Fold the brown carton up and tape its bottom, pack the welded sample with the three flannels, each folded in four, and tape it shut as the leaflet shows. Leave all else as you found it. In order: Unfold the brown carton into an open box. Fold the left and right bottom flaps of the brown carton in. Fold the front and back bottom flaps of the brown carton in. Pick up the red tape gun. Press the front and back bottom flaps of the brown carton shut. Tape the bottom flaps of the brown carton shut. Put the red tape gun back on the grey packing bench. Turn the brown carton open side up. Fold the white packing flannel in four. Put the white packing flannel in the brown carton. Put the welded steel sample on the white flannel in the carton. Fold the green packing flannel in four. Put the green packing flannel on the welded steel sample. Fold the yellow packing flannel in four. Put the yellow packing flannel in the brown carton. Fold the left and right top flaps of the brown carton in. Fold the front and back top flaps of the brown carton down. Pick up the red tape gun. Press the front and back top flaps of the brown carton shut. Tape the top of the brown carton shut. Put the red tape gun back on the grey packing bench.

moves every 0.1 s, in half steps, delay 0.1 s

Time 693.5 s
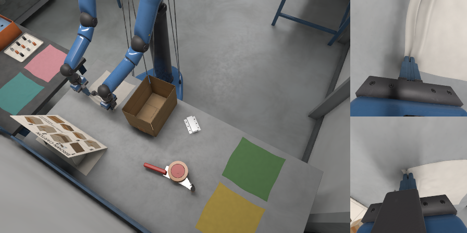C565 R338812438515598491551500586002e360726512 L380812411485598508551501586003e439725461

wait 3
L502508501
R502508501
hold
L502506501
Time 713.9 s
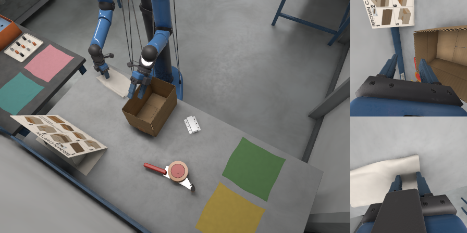C565 R362812474494600494427500568041e378736555 L435741387461565435554574540059e470736498

R500504500499500502497
R500504500500500500509
R500504500500500500490
hold
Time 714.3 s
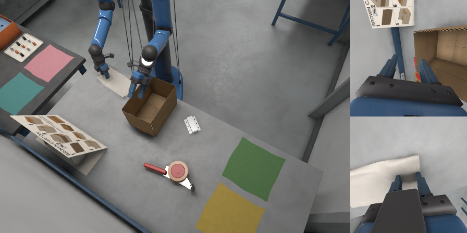C565 R362812474494600494427500568038e378736555 L435741387461565435554574540059e470736498

hold
R502504501498500499490
R501506503498500499490
R499506502500500500504
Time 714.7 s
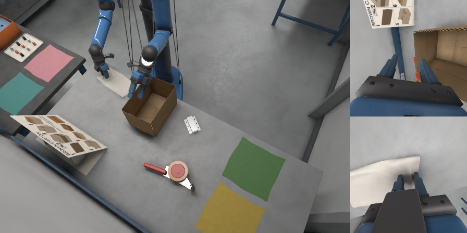C565 R362812474494600493427500568030e378736555 L435741387461565435554574540059e470736498

R499504502500500500497
hold
hold
R500506500
